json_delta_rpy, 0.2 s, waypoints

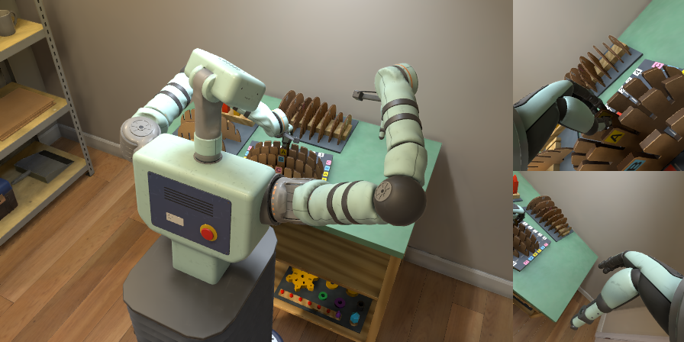R 335 -354 473, 0 0 -100, 100 0 0, 81, tips 13 -10 103, 18 89 104, 3 90 105. L 551 6 125, 7 3 -100, -99 -10 -7, 10, tips 14 -29 104, 18 -51 105, 3 -51 106. Base. Camera -682 -498 1190, 66 34 -67, 45 -89 0

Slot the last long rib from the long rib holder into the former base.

{"right": {"position": {"x": 0.3, "y": 0.3, "z": -0.1}}, "left": {"position": {"x": 0.5, "y": 0.4, "z": 20.2}, "rotation": {"roll": 0.2, "pitch": 0.0, "yaw": 0.0}, "grip": 0.18, "thumb": {"thumb_x": -1.0, "thumb_y": 3.2, "thumb_z": 0.0}, "index": {"index_x": 0.0, "index_y": -1.7, "index_z": 0.1}, "middle": {"middle_x": 0.0, "middle_y": -2.6, "middle_z": 0.1}}, "base": {"forward": 0.2, "left": -0.2, "turn_left": 0.0}}
